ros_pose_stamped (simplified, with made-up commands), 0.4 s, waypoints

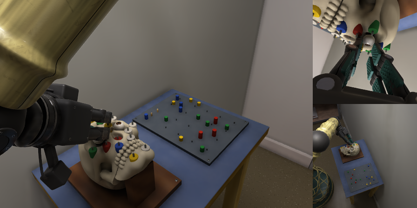R 580 161 165, 51 -57 -64, 74 67 0, 21. Camera 240 244 414, 71 -46 -54, -57 -82 -5
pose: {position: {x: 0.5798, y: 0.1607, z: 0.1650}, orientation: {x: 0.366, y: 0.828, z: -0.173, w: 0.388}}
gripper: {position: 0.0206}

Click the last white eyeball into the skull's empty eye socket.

pose: {position: {x: 0.5802, y: 0.1597, z: 0.1737}, orientation: {x: 0.367, y: 0.828, z: -0.174, w: 0.388}}
gripper: {position: 0.0356}
